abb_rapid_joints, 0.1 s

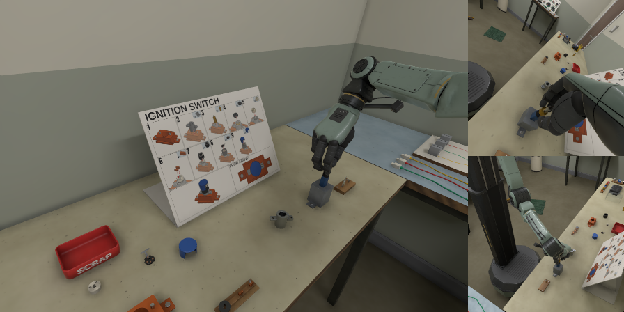R joints 27 33 53 31 -101 -114, 587 -155 130, -1 -5 -100, 2 100 -5, 20, tips 18 37 148, 31 76 150, 8 76 150, -13 51 69. Torso joints 834. Base. Camera 320 458 508, 63 -58 -52, -65 -76 7
MoveAbsJ [26.7,32.9,52.9,30.5,-100.8,-113.8], vmax, fine, tool0;
g_MoveTo 19.8;
Set_thumb [18.4,37.0,148.2];
Set_index [30.5,75.6,149.7];
Set_middle [8.0,76.1,149.9];
Set_ring [-13.5,50.6,69.4];
Set_torso [834.4];
Set_base [0.0,0.0,0.0];

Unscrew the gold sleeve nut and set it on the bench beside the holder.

MoveAbsJ [28.9,25.4,65.2,34.3,-94.1,-94.5], vmax, fine, tool0;
g_MoveTo 21.4;
Set_thumb [19.4,36.0,148.2];
Set_index [30.5,75.7,149.7];
Set_middle [8.0,76.7,149.8];
Set_ring [-13.5,49.6,76.0];
